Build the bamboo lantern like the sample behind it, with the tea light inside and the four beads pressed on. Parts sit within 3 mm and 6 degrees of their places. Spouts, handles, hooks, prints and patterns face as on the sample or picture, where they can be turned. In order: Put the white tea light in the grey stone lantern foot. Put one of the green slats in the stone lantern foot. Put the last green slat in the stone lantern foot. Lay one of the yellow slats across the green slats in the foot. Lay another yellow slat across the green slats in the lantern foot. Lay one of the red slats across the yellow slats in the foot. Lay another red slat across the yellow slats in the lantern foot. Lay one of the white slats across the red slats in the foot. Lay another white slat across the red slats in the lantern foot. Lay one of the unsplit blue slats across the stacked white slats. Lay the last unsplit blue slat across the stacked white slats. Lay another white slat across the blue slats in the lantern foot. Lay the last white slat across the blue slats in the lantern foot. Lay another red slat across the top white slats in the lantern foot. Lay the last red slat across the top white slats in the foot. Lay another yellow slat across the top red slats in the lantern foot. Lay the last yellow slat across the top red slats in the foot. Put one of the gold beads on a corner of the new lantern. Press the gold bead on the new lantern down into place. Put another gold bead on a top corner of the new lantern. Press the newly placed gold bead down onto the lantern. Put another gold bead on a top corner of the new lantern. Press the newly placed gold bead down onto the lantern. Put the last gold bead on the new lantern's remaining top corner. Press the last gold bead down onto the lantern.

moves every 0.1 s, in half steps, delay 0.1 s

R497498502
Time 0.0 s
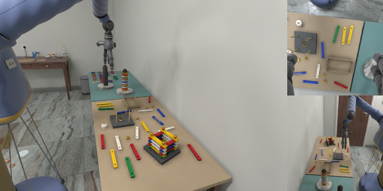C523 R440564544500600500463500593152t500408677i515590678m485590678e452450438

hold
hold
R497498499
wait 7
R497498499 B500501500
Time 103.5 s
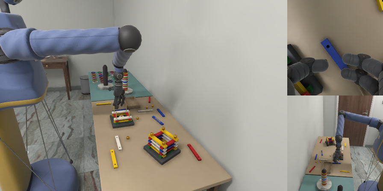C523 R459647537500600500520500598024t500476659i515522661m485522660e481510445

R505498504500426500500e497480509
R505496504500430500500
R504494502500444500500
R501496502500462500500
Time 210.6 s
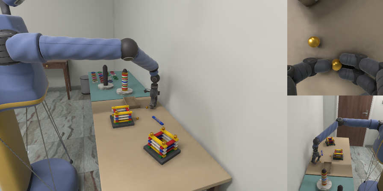C523 R528658562500600500523500597013t500481658i515517660m485517660e477526476

Rt500498500i500501500m500496500
Ri500501500m500496500
Rm500496500
Rm500496501
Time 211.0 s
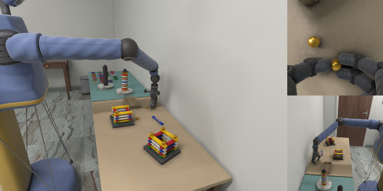C523 R528658562500600500523500597010t500481658i515515659m485512659e477526476

Rt500501500m500501500
Rt500503500i500499500m500501500
Rt500505498i500497499m500499499
Rt500505498
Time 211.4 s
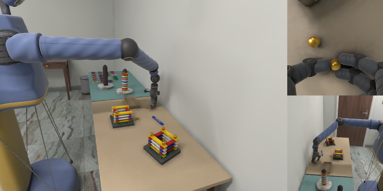C523 R528658562500600500523500597010t500481658i515515659m485511659e477526476

Ri500496499m500496499
Rt500504499
hold
Ri500496499
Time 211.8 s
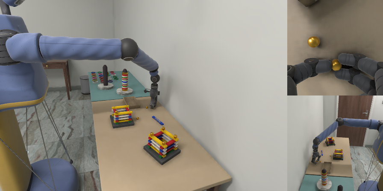C523 R528658562500600500523500597006t500483657i515515659m485510659e477526476

hold
hold
R497494499
R496486498
R490472492e501482494
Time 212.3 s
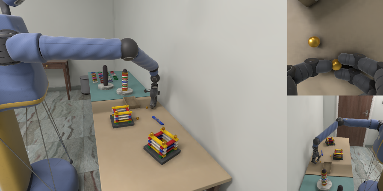C523 R528657562500600500523500597006t500483658i515515660m485510659e477526475

R480454484t500504499i500495498m500497499e505470478
R463446465e510464450
R441444443e514456419
R429448427e514460405
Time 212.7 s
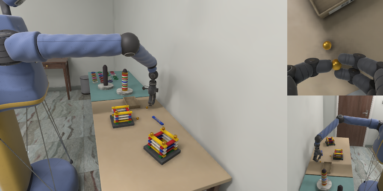C523 R523648556500600500524500597006t500484658i515514660m485510660e479519468

R424450423e509460401
R422450424e505464409
R421452423e501472411
R422450424e498470408
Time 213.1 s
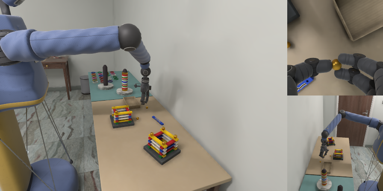C523 R507638540501600500523500597006t500484658i515514660m485510660e481509446

R422452424e494470413
R424454423e491472413
R424460423e489478421
R433474434e491490434
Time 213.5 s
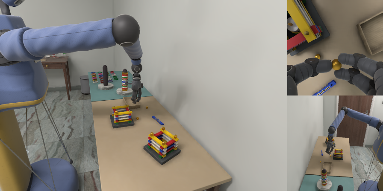C523 R491628523501600500523499597006t500484658i515514660m485510660e479501426

R451492454e494500454
R471504474
R486504490
hold
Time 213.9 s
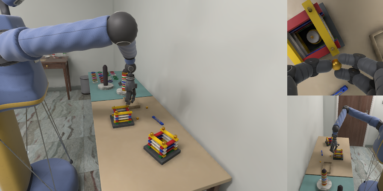C523 R482627514500600500523500597006t500484658i515514660m485509660e478500415

hold
hold
R482500498i500494497
R469504496
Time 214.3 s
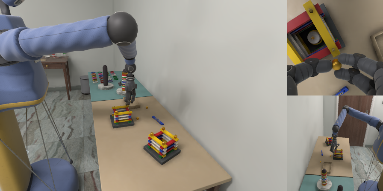C523 R481627514500600500524500597006t500484658i515514660m485510660e478500415

R470506498
R478506500
R488506500
R496504501
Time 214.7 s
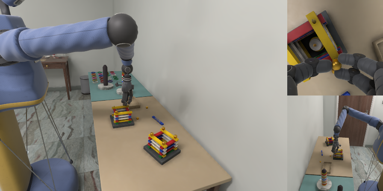C523 R476629513500600499523501597005t500484658i515514660m485509660e478501415

R497506499
R498508501
R498508501
R498508501
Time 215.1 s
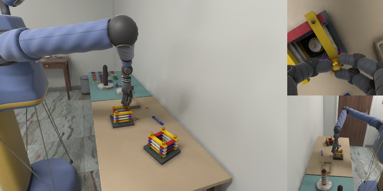C523 R476631514500600500523501597005t500484658i515514660m485509660e478502415

R497506499t500503499
Ri500495497
Rt500502500m500498499
Rt500503499
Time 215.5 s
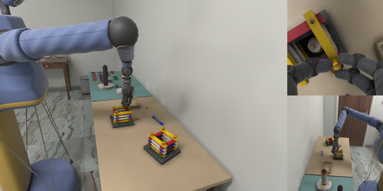C523 R476632513500600500523501597006t500483658i515514660m485509660e478503415

Rt500502499i500496498
Rt500501499i500498499m500499499
Rt500499500i500501500m500501500
Rt500498500i500502500m500502500
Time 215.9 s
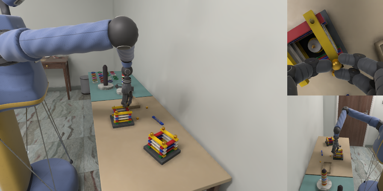C523 R476632513500600500523501597007t500483658i515515660m485510660e478503415

Rt500497500i500504500m500504500
Rt500496500i500505500m500505500
Rt500495500i500507500m500512500
Ri500504500m500510500
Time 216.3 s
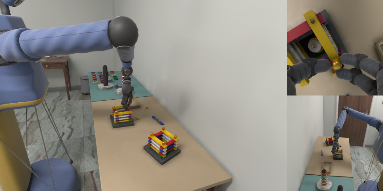C523 R476632513500600499523501597017t500478659i515520660m485516660e478503415

Rm500506500
hold
R498494501
R498482501e498490497
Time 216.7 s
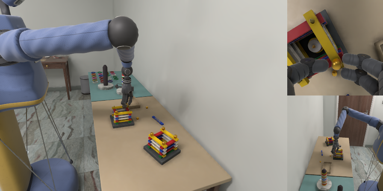C523 R476632513500600499523501597023t500476658i515522660m485522660e478503415

R498468504e497482495
R500468514e498484508
R502478525
R505494530
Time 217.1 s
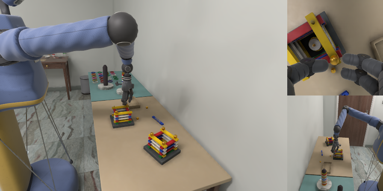C523 R476627515500600500523500597023t500476658i515522660m485522660e478500415

R505506526
R501512516
R499510506
R497514499
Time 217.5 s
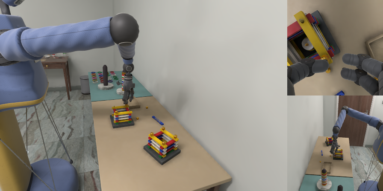C523 R478628519499600499523501597023t500477657i515522660m485522660e479501420

R497518499
R497522502t500499503
R497526502
R497524502t500499506
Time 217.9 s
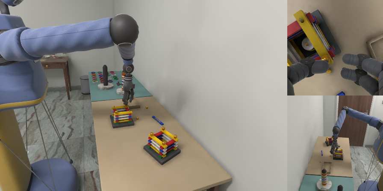C523 R478629519500600498523502597022t500477654i515522660m485522660e479502421

Rt500498507
Rt500498508
Rt500498508
R498520504t500497509
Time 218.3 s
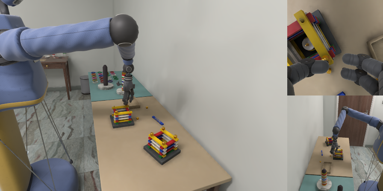C523 R478630519499600498523502597022t500478654i515522660m485522660e479502422

R498502504t500497509
R504484509t500496510e497492488
R530482531t500496508e499492510
R558488555e504498538
